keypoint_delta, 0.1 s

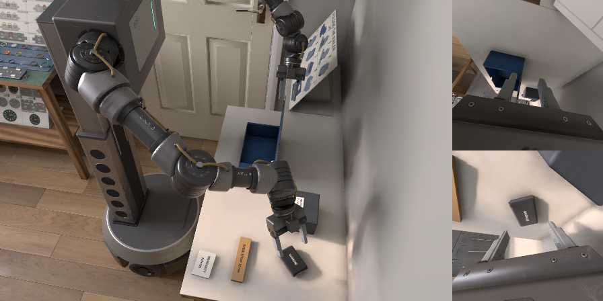R 203 1074 535, 24 86 -44, 87 0 49, 80. L 244 1011 1145, -11 82 -56, 98 0 -19, 44. Base. Camera 1156, 0 76 65, 100 0 0

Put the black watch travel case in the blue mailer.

R502533491498500501499500499 L500500500 B500500500
